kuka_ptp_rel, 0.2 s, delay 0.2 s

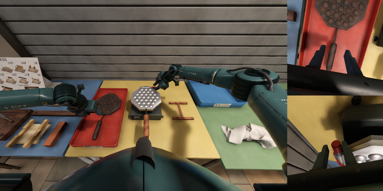R joints 86 23 -107 59 -68 41 -67, 650 -83 119, 31 46 -83, -94 1 -35, 32. L joints 99 67 -117 126 -115 65 -115, 411 269 136, 30 0 -96, -1 -100 -1, 46. Torso joints 456. Base. Head 0 45. Camera 112 0 566, 71 0 -70, 0 -100 0

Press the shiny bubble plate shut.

R: PTP_REL {A1 3.32, A2 4.25, A3 0.68, A4 4.16, A5 0.22, A6 2.83, A7 0.46}
R: GRIP(32.5)
L: PTP_REL {A1 -0.02, A2 0.04, A3 -0.01, A4 -0.07, A5 0.03, A6 -0.07, A7 -0.10}
